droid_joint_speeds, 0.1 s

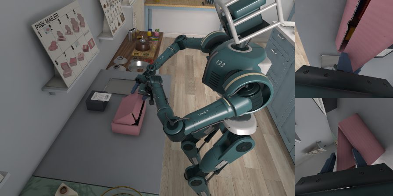R joints 60 59 -89 101 -35 13 26, 513 -139 114, 48 78 -39, -43 -18 -88, 52. L joints 64 14 -77 98 55 -70 -16, 457 -93 126, 27 -44 -86, 95 -3 31, 0. Torso joints 419. Base. Camera 440 847 869, 0 -78 -62, -100 0 0

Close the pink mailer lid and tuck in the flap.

[0.00, 0.00, 0.00, 0.00, 0.00, 0.00, 0.00, 0.51, 0.00, 0.00, 0.00, 0.00, 0.00, 0.00, 0.00, 1.00, 0.000, 0.000, 0.000, 0.00]
